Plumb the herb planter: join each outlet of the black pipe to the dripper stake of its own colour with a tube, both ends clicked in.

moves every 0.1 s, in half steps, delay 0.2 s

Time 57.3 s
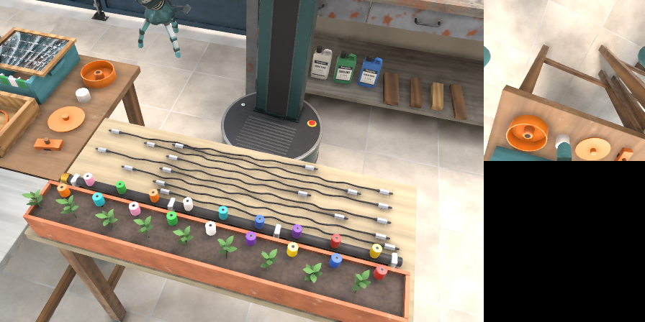C552 R433717557500600500463500407148t500416653i573542653m427542653e482644573

hold
B503500502
B510500505
B520500511
B530500517
B540501523
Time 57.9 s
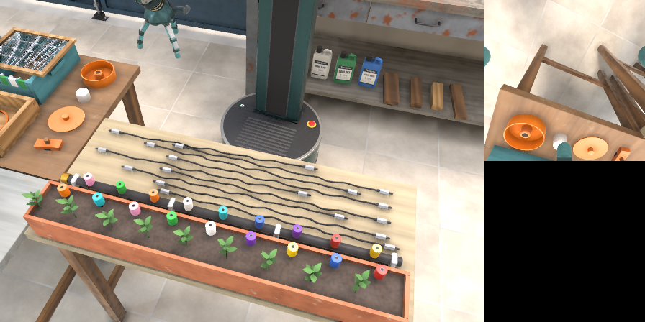C552 R433716555500600500464500407148t500416653i573542653m427542653e482644571

B548501527
R500502493 B554502530
B559502532
B564502535
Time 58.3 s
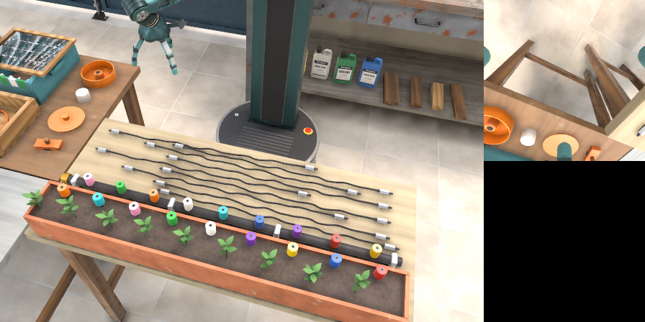C552 R432717529500600500471500404148t500416653i573542653m427542653e480644553

B567502535
B569502537
B568502537
B566502537
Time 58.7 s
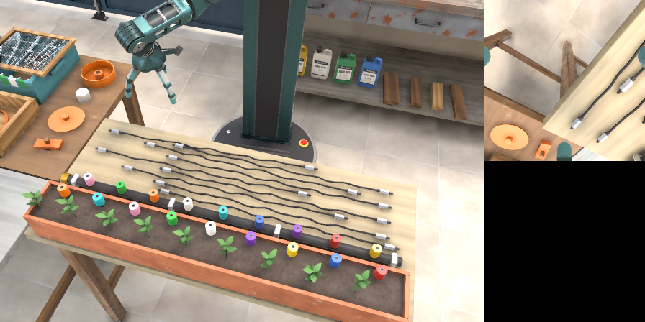C552 R433717491500600500481500402148t500416653i573542653m427542653e478644520

B562502535
B557502531
B551502528
B544501523
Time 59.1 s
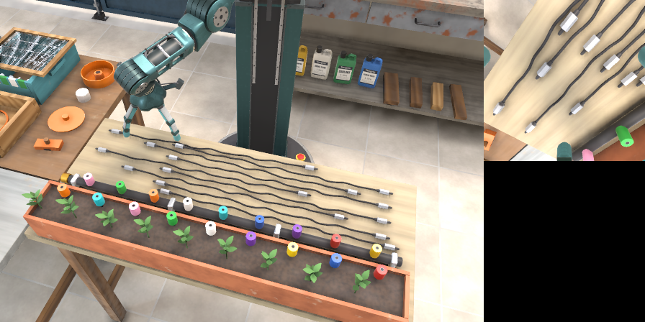C552 R439717453500600500492500400148t500416653i573542653m427542653e481643487

B536501518
R499498506 B526501514
B516501509
hold
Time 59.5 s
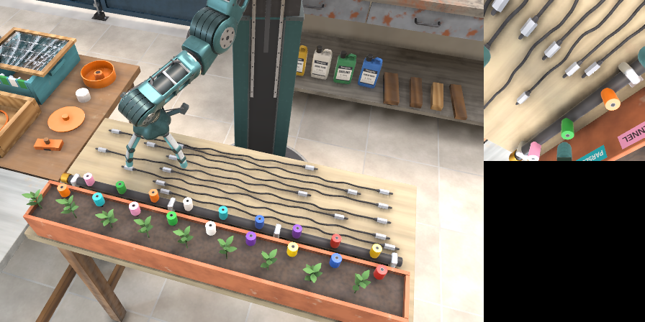C552 R445717429500600500499500400148t500416653i573542653m427542653e484643464

hold
hold
hold
hold
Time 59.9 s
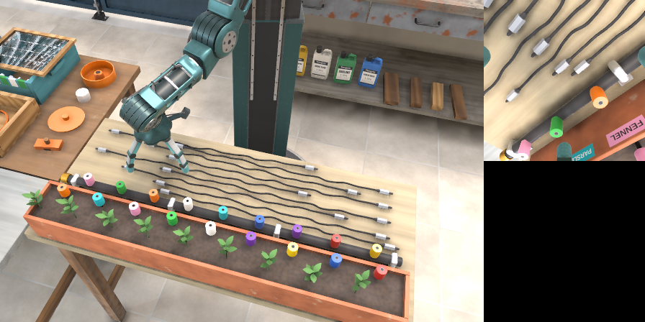C552 R446717427500600500500500400148t500416653i573542653m427542653e485644460

R501502494
hold
hold
hold
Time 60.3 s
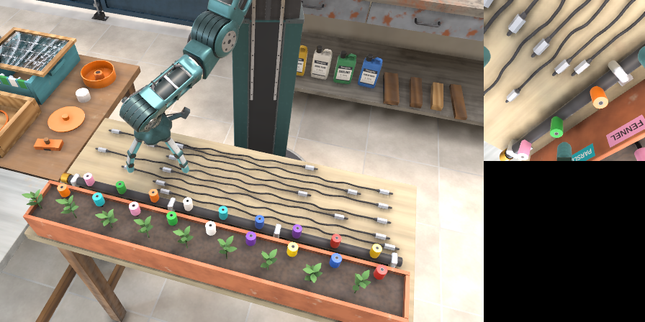C552 R446717427500600500500500400148t500416653i573542653m427542653e485644460

R519498471485502503500t500503500i498499500m502499500 B500500500
R540498439469504505500t500508500i493496500m507496500
R565498423461510504500t500512500i490494500m510494500
R588494421456518497500t500510500i491495500m509495500
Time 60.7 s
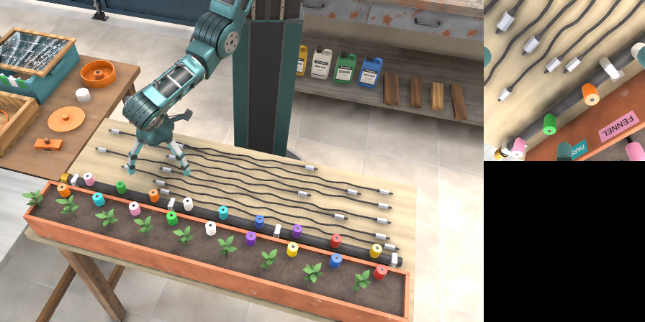C552 R448717422498600493499493400148t500418653i571541653m429541653e487645461

R608490431456526490500t500507500i491495500m509495500
R623488441458530483500t500505500i491495500m509495500
R630486450465534476500t500505500i491495500m509495500
R635486458471536467500t500506500i491495500m509495500
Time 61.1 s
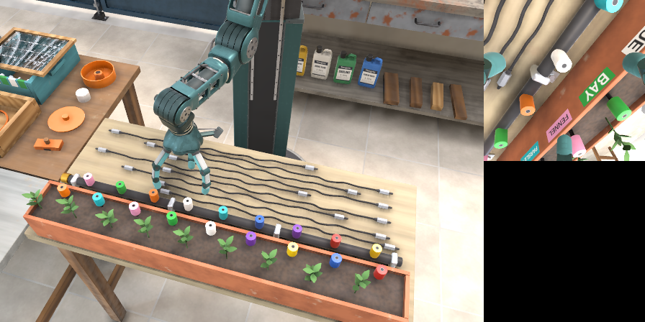C552 R468715405497593463484463409120t500431653i559534653m441534653e498654467

R636486466476536460500t500507500i491495500m509495500
R638488472480538455500t500508500i490494500m510494500
R638488476486540451500t500508500i490494500m510494500
R635488481493542446500t500508500i490494500m510494500
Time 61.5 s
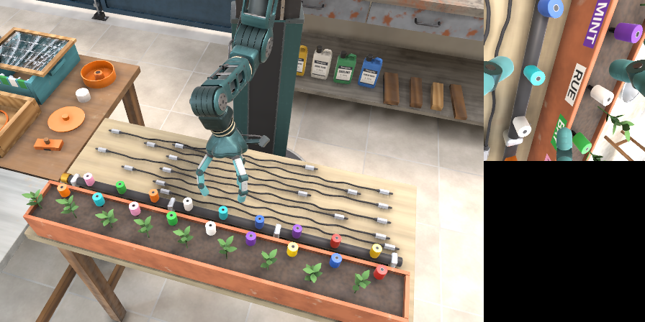C552 R497712395505583444451453427098t500439653i548528653m452528653e509660475

R627488487499542441500t500508500i490494500m510494500
R619490490505540439500t500508500i489494500m511494500
R611490493511540440500t500511500i489494500m511494500
R604492496517540438500t500512500i489493500m511493500
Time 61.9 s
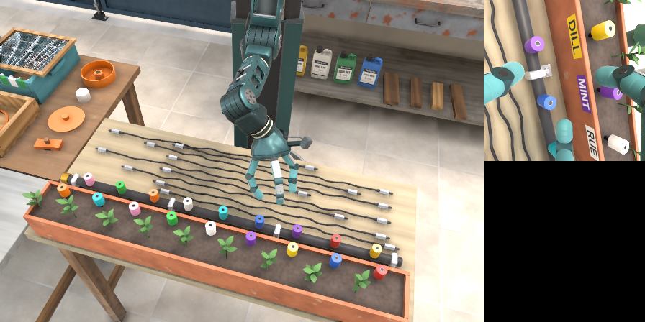C552 R526709391517576437417477450072t500449653i536521653m464521653e516663482

R596492497521538440500t500512500i489494500m511494500
R590494499525536442500t500513499i494497499m506497499
R586494499529534442500t500513499i496498499m504498499
R582492500532532442500t500504499i497498499m503499499
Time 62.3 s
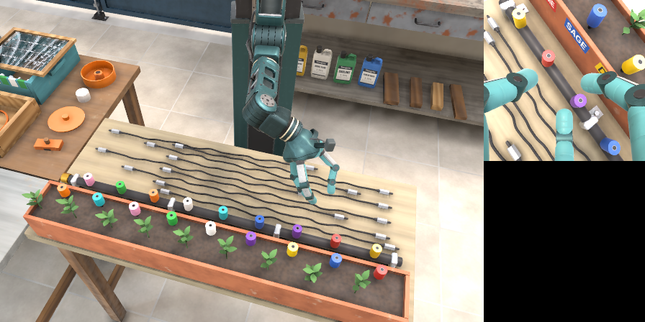C552 R548707390532573440405522477042t500464653i522513653m478513653e519664486

R577494501534530445500t500510496i483490492m517490492
R573494502537530449500t500501500i499500500m501500500
R564494503534526455500t500502502
R554496503531520460500t500500503
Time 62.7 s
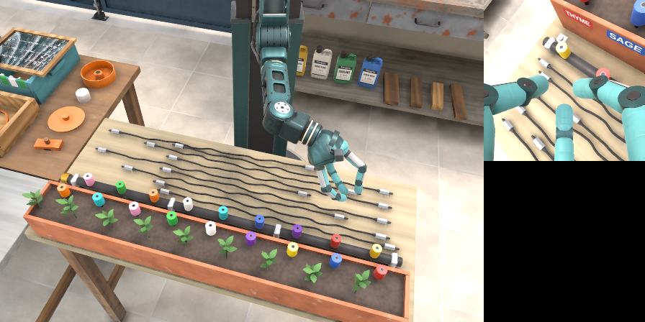C552 R567705390549570448421561509019t500476650i512507649m487507649e522665486

R544498503526516468500t500502499i498499499m502499499
R533498501521514478500t500502500i501501501m499501501
R518498501511508487500t500501500
R504498502504502495500
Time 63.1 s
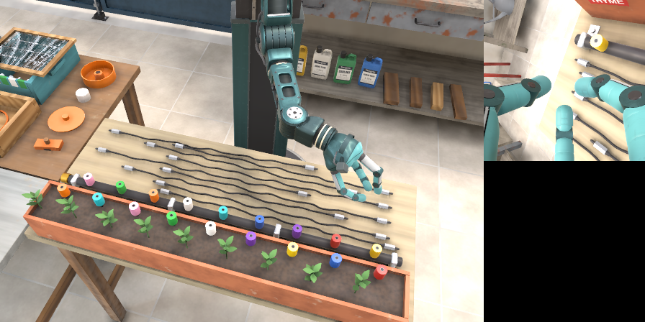C552 R578704390560566455443575535026t500476652i517510651m483510651e524665486

hold
hold
R500502500
R500508500e500508500
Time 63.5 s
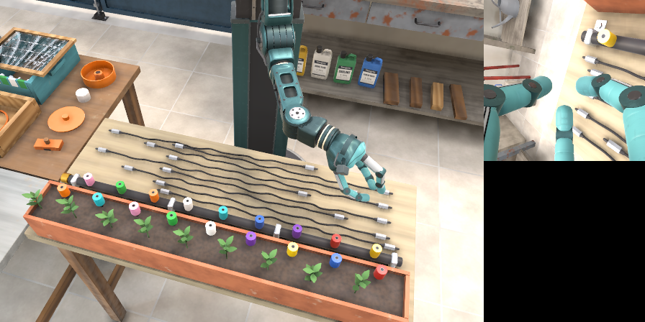C552 R580704390562565456447576538028t500477652i519511653m481511653e525665486

R502520499e500522500
R500536500e500536500
R500548500e500542497
R499552498e500542497
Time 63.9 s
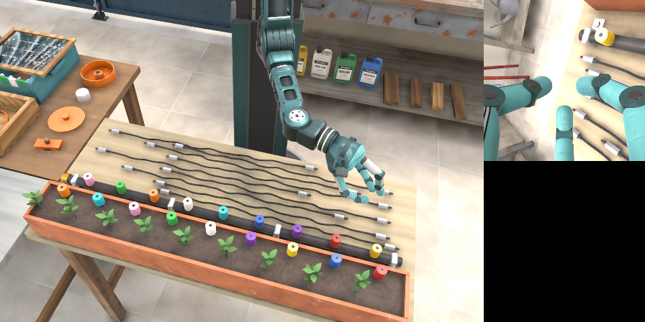C552 R580707390562565456447576538028t500477652i519511653m481511653e525667486

R499548498e500542497
R500542500e500542500
R500542500e500542500
R500540500e500542500
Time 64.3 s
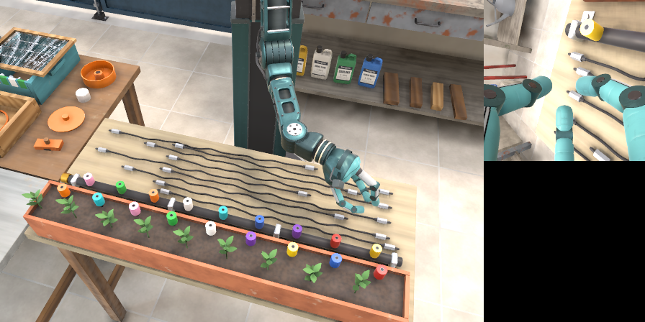C552 R580718390562565456447576538028t500477652i519511653m481511653e525676486

R500540500e500542500
R500540500e500542500
R500542500e500542500
R500536500e500542503
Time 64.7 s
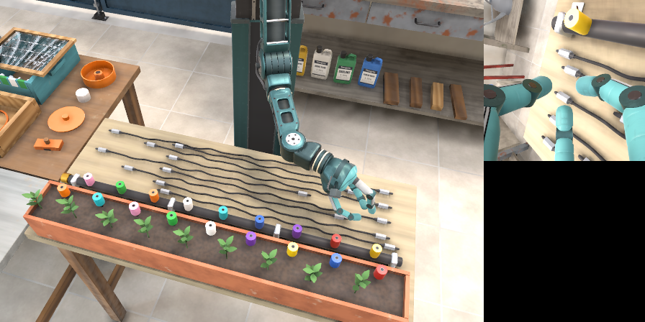C552 R580727390562565456447576538028t500477652i519511653m481511653e525685486

R500524500e500538503
hold
hold
hold
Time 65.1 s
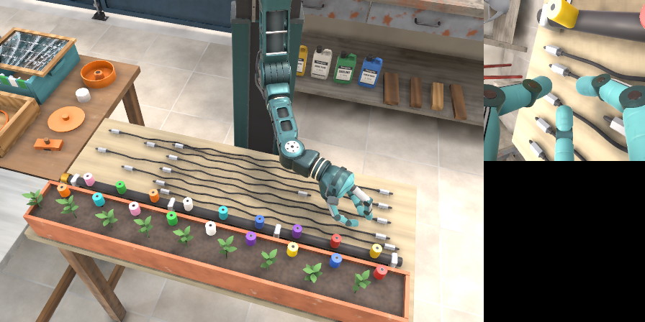C552 R580733390562565456447576538028t500477652i519511653m481511653e525694486

hold
R506504498500502500500
R532518489500510500500
R555532480498516501500
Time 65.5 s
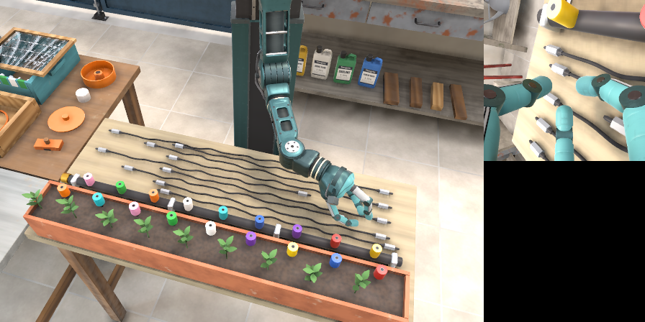C552 R580733390562565456447576538028t500477652i519511653m481511653e525694486

R554538476498512501500
R538538475500506500500
R525528480
R512518486
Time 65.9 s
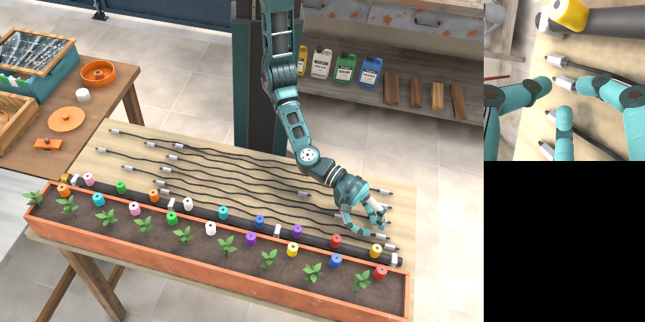C552 R589740386558565451450576542029t500477652i519511653m481511653e529693482

R505508494
Rt500503500i498499500m502499500
R503504500t500504499i495497498m505497498
Rt500512495i484491492m515491492
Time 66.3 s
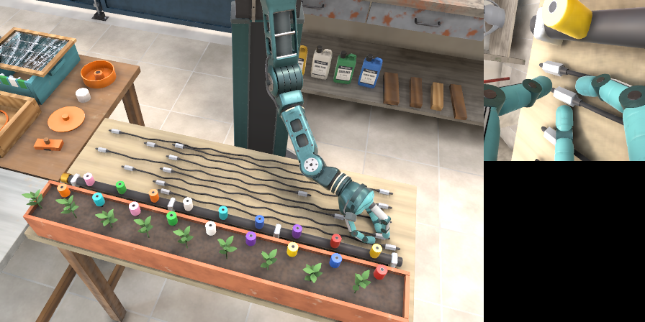C552 R592743383558565450451576542028t500477652i519511653m481511653e532690476

R501504502t500524487i470483479m529483479
R500504500t500501501i504502502m497502502
R500502500t500494506m494504504
Rt500492505i499499500m501500500
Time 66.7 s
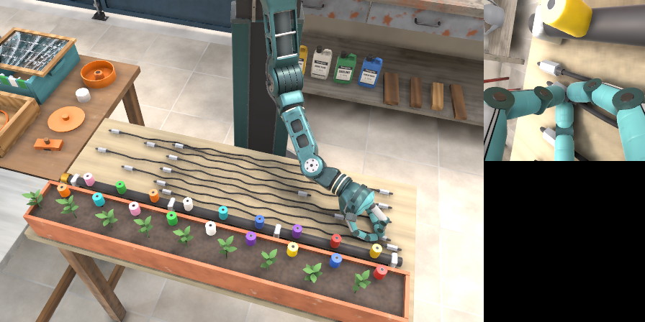C552 R592744383557565450450576542003t500495645i510506649m489506649e532690475

Rt500499500i495497499m504498499
Rt500503498i493496497m507496497
Rt500504498i493496497
Ri493496497m507496497
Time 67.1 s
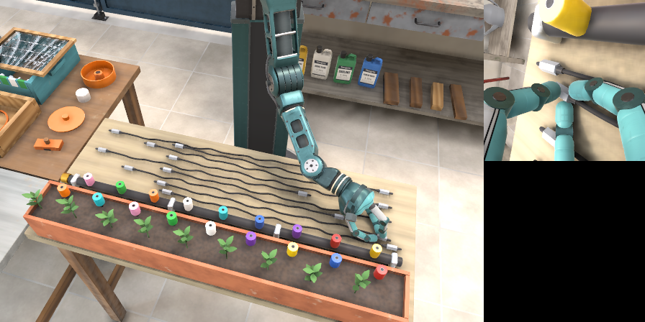C552 R592744383558565450451576542011t500487650i512507651m487507651e532690475

Rt500503499i492495496m508495496
Rt500503499i491495495m510495495
Rt500503499i490494495m511494495
Rt500503499i488493494m511493494
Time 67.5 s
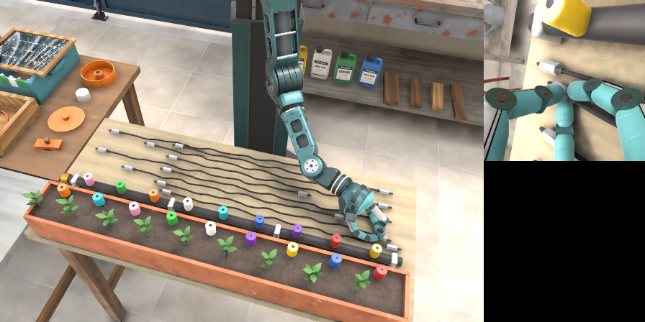C552 R592744383558565450451576542007t500491649i511506651m488507651e532690475

Rt500504499i487493493m512493493
R500502500t500504499i486492492m514492492
Rt500501500i489494494m511494494
Rt500496502i494497498m505497498
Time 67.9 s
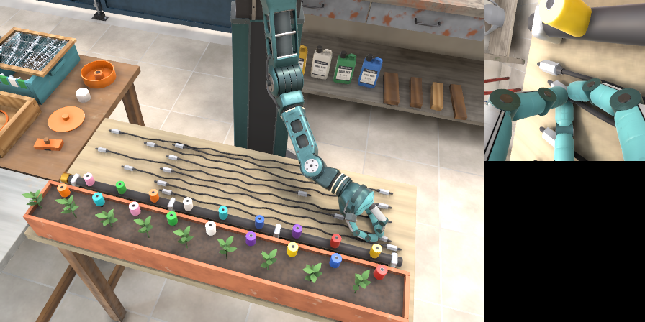C552 R592744383558565450451576542003t500495648i511506651m489506651e532690475

Ri495497498
hold
Rm505497498
hold
hold
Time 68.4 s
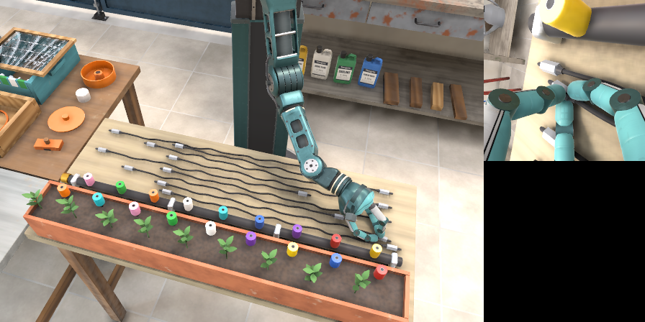C552 R592744383558565450451576542006t500492650i511506652m489506651e532690475

hold
R500500500
hold
hold
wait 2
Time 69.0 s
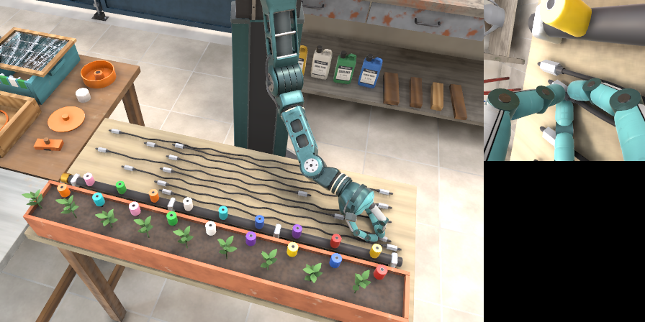C552 R592744383558565450451576542006t500492650i511506652m489506651e532690475

hold
hold
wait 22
R502502499
R502504499
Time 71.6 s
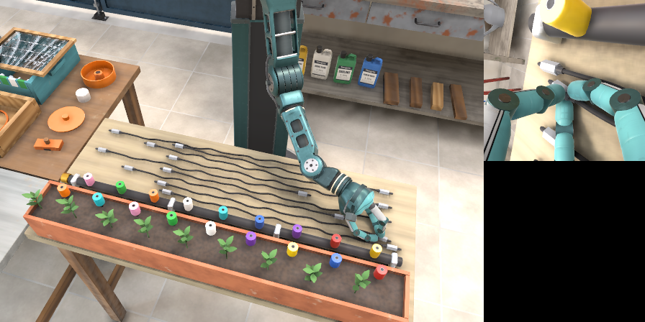C552 R592744383558565450451576542006t500492650i511507652m489506651e532690475

R500504500
hold
hold
hold
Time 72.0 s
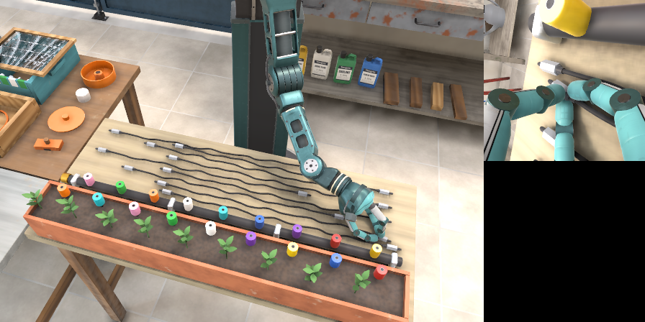C552 R592744383558565450451576542006t500492650i511507652m489506651e532690475

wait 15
R500498500
R500494500500500500500t500497502i497499499m502499499
R502494499t500489502i505503500m494503500
Rt500486502i509505501m491505501
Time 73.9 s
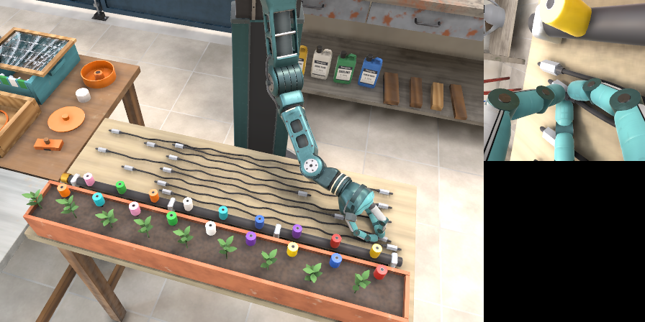C552 R592744383558565450451576542006t500492650i511507652m489506651e532690475

Ri509505501m491505501
R500498500m495503501
hold
hold
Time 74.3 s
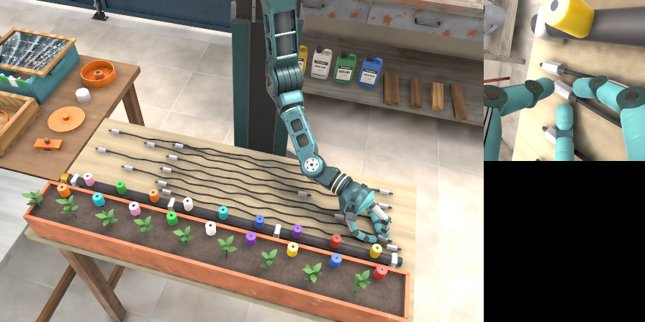C552 R592743383558565450451576542025t500478652i518510652m482510652e532690476

hold
hold
R502502496
R504504492
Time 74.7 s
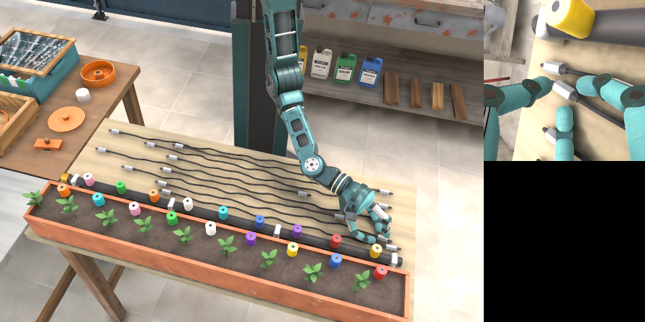C552 R592743383558565450451576542029t500477652i520511652m480511652e532690476

R504502492
Rt500502500i498499500m502499500
Rt500503499i495497498m505497498
R500504500t500513494i483490491m517490491
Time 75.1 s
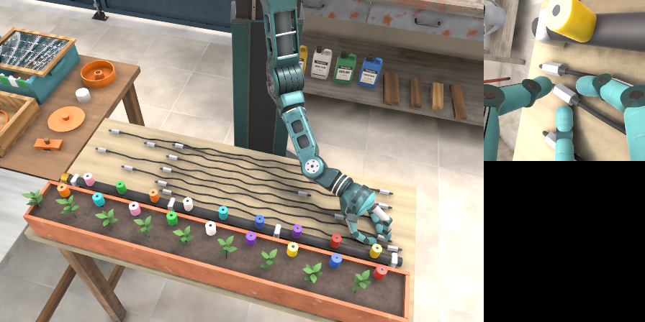C552 R593743382558565450451576542029t500477652i520511652m480511652e532690474

R500504500t500526485i469482477m531482477
R500502500t500528483i468481473m532481473
Rt500518489i469482474
R500502500t500510495i468482473m531482473
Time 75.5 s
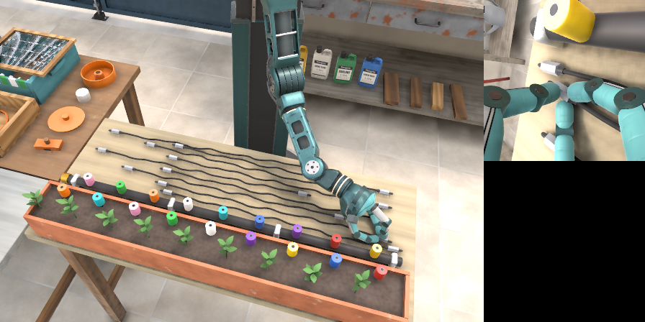C552 R593744382558565450451576542005t500492645i511506648m490506648e532690474

Rt500511493i467481470m533481471
Rt500512492i466480468m534480469
Rt500513491i465480466m535480467
Rt500514491i464479465m536479466
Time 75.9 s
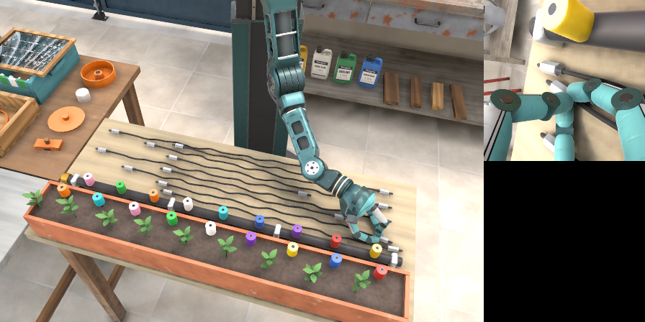C552 R593744382558565450451576542000t500500642i510506650m490506649e533689473

Rt500515490i463479463m537479464
Rt500516488i462478461m538478462
Rt500517487i461478459m539478460
Rt500517486i460477458m539477458
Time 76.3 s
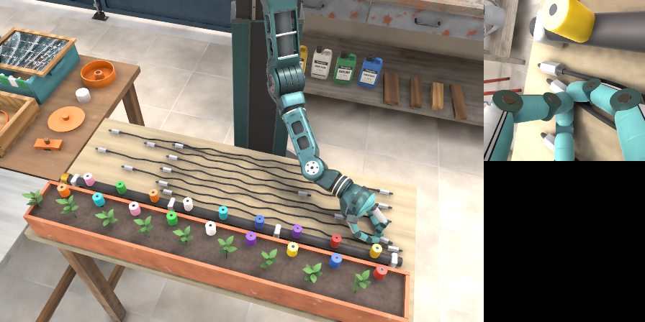C552 R593744382558565450451576542000t500501643i510506650m490506650e533689473

R500490500t500518485i460477456m540477457
R500472500t500519485i459476455m540477456
R502448499t500519484i459476453m541476454
R500428497498498501500
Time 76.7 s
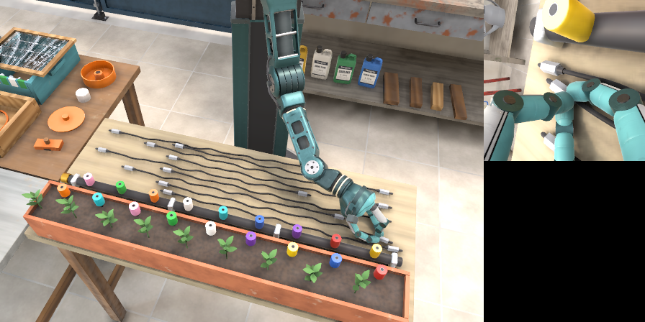C552 R593743382558565450451576542000t500501643i510506651m490506650e532690474

R499418491493490507500t500521483i458476451m542476452
R493418483484480519500t500521482i457475449m542476450
R490424475482470533500t500522481i457475448m543475449
R485434469483464545500
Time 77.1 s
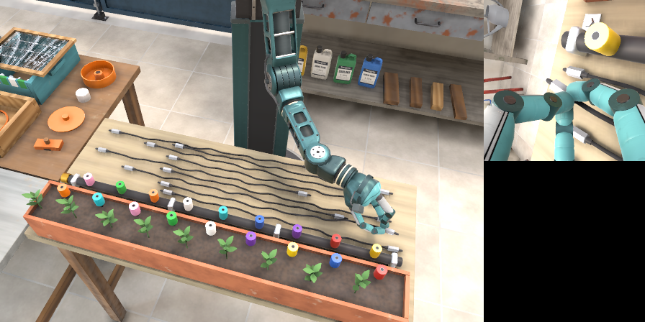C552 R593729381558565451448576539000t500501643i510506651m490506651e531691478

R481440464483462552500i456475447m543475448
R477448465487464557500
R474452467489468560500
R471454467493472562500
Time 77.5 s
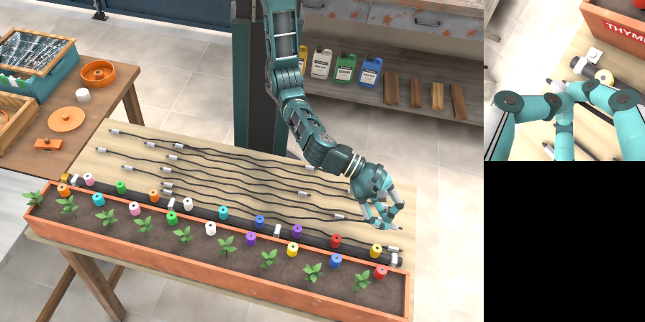C552 R589714375548575455420559513000t500502643i510506651m490506651e532687467

R468456469497476564500
R463456470497480567500
R459458471498482568500
R454458471501486569500
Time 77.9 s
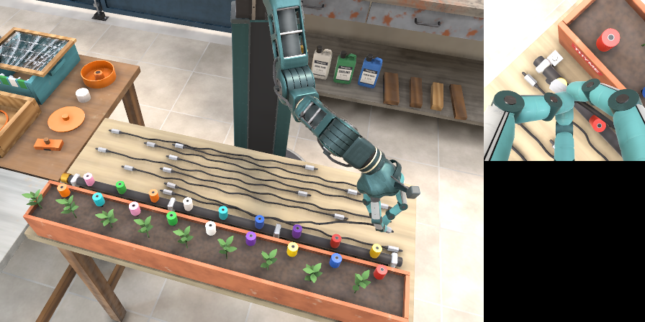C552 R582705368519589458402517491000t500502643i510506651m490506651e537675452

R450462472498490568500
R444470471495490568500
R445490468494488564500
R451512466493486555500
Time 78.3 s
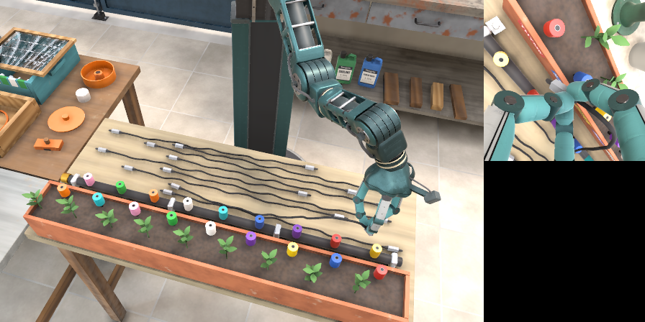C552 R571696362478588457408467481000t500502643i510506651m490506651e546662441

R461532474492488540500
R475546483495492524500
R490542493498494511500
R496522498
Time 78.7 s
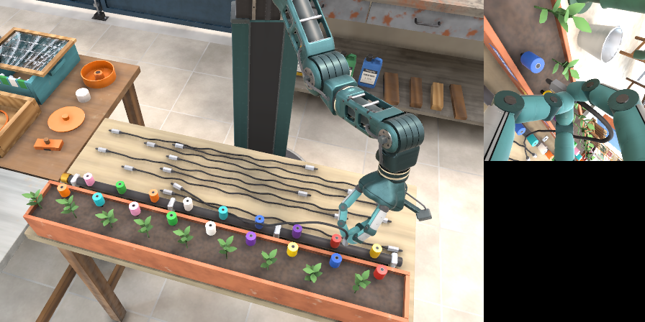C552 R559697355449571451430433475000t500502643i510506651m490506651e550656439

R500506500
hold
hold
hold
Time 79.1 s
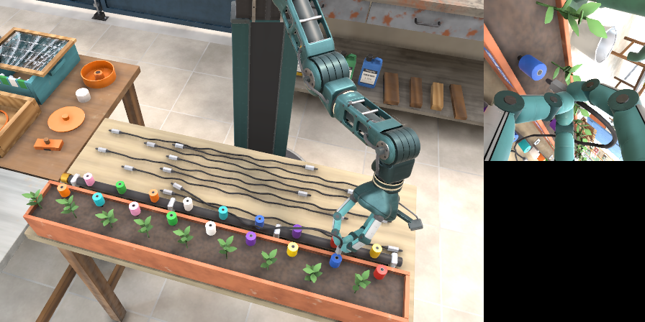C552 R558702354447568449434429474000t500502643i510506651m490506651e550656439

hold
R501510502496500505500
R503520500493500507500
R503522500
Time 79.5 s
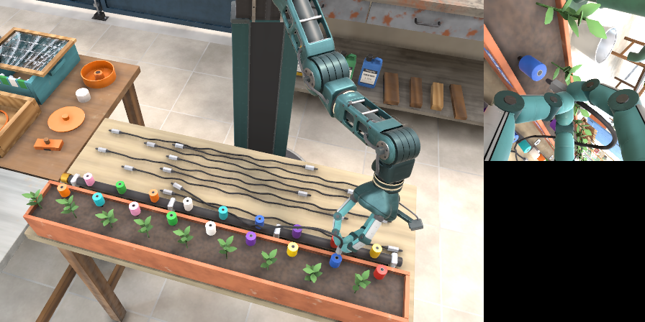C552 R558702354447568449434429474000t500502643i510506651m490506651e550656439

R502516499
R500512500
R500510500
R501512502
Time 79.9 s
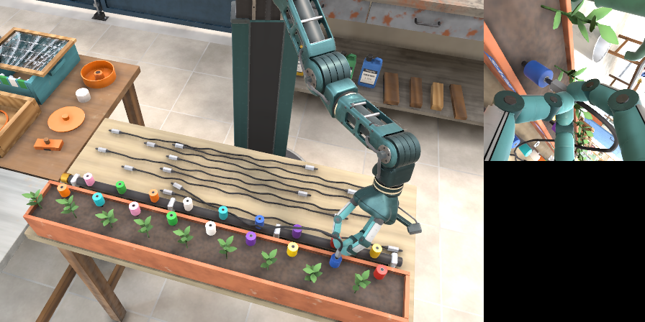C552 R558706354445565447437426476000t500502643i510506651m490506651e551657440

R501516502500500500500
R501522504
R501526504
R501526502
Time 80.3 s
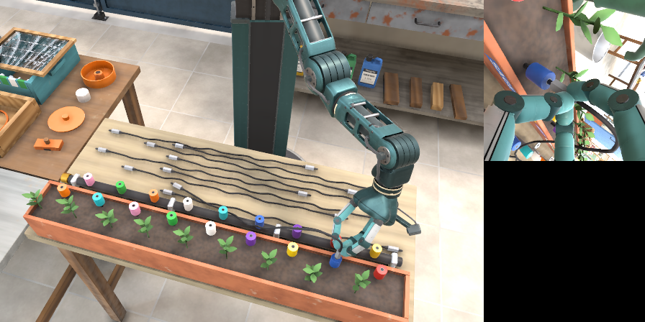C552 R558707354445564446437426477000t500502643i510506651m490506651e552657441

R501530504
R501534504
R501538504
R500536503
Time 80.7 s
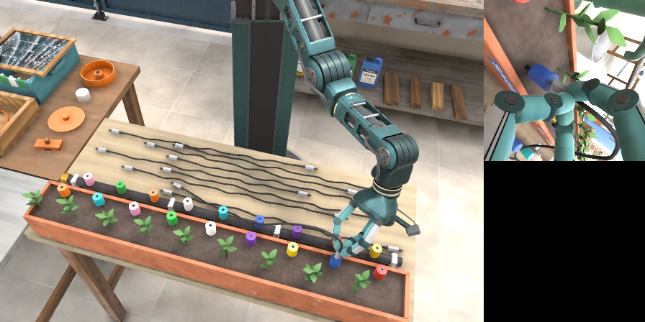C552 R558708354445563445437425478000t500502643i510506651m490506651e552658441

Rm544475447
hold
hold
hold
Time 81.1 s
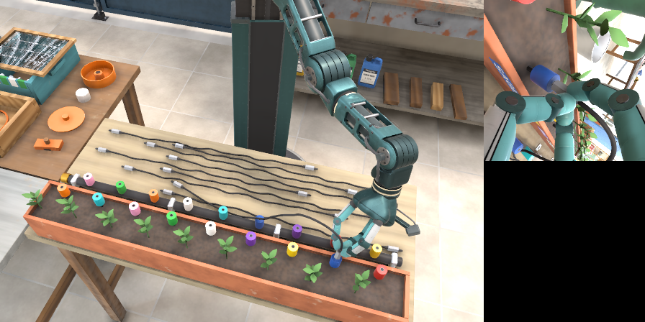C552 R559709354444562445437425479002t500503642i510506651m490506651e552658441

R497530500
R496526498
R498528497
R500528500
R500530503
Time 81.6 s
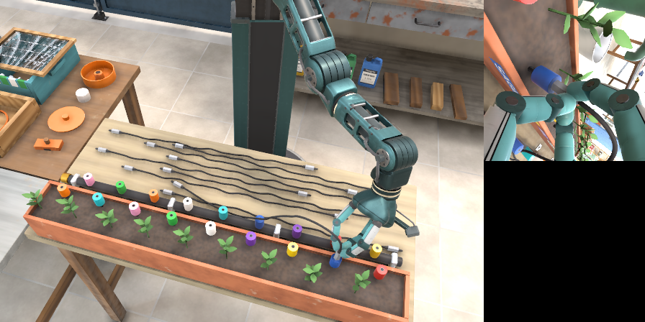C552 R558710354444563446437425478002t500504642i510506651m490506651e552658441

R500534503
hold
hold
R501516502503500500500t500519483m544475448
R501500502500500500500t500511491i463479464m537479464
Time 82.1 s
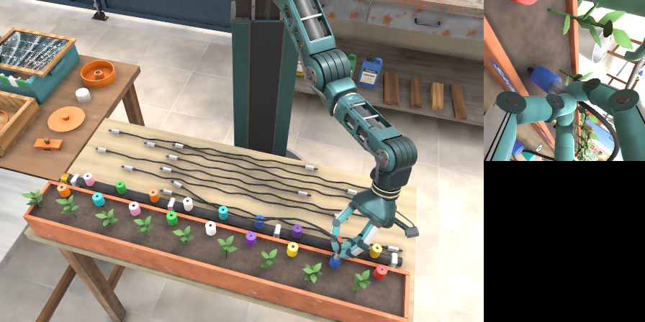C552 R558710354444562445437425479002t500504642i510506651m490506651e552657440

R502496503t500490505i487492490m513492490
R507494507t500475510i507504501m493504501
R526486526t500475509i510506501m490506501
R543478545501500502500i511507502m488507502
